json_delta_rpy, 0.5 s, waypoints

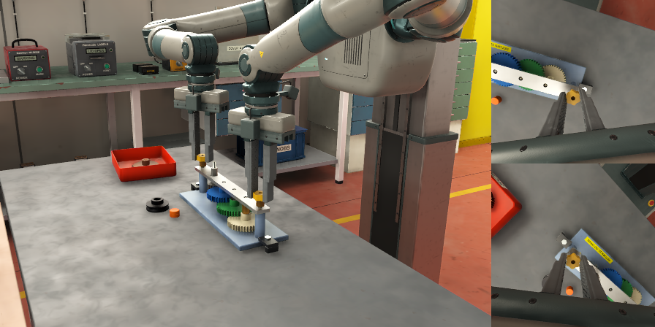R 475 -91 907, 0 0 -100, -57 82 0, 27. L 475 203 907, 0 0 -100, -42 91 0, 27. Base. Camera 958 1064 1286, -44 -84 -30, -89 46 0

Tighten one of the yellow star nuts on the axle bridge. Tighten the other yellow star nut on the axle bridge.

{"right": {"position": {"x": -0.2, "y": -0.2, "z": -0.7}, "rotation": {"roll": 0.0, "pitch": 0.0, "yaw": -68.6}, "grip": 0.00}, "left": {"position": {"x": 0.1, "y": 0.6, "z": 0.0}, "rotation": {"roll": 0.5, "pitch": -0.1, "yaw": -69.5}, "grip": 0.00}, "base": {"forward": 0.1, "left": 0.1, "turn_left": 0.0}}
